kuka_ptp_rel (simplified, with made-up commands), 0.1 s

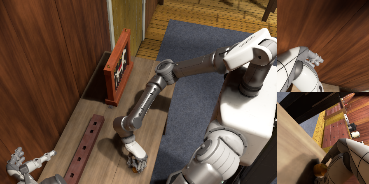R joints 53 14 -76 92 96 -63 -105, 392 170 19, 3 47 -88, -99 16 5, 21, tips 14 23 135, 16 74 136, 7 47 80, -11 43 71. L joints 31 52 27 104 86 -94 71, 619 436 487, 12 -91 -40, -92 -25 29, 104, tips 9 10 133, 25 -112 135, 7 -113 135, -11 -113 131. Torso joints 798. Base. Camera 155 692 1305, 25 -58 -78, -92 -39 0

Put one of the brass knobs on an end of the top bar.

R: GRIP(15.2)
R: SET_thumb({thumb_x 0.1, thumb_y 2.1, thumb_z 0.3})
R: SET_index({index_x 0.0, index_y 2.4, index_z 0.1})
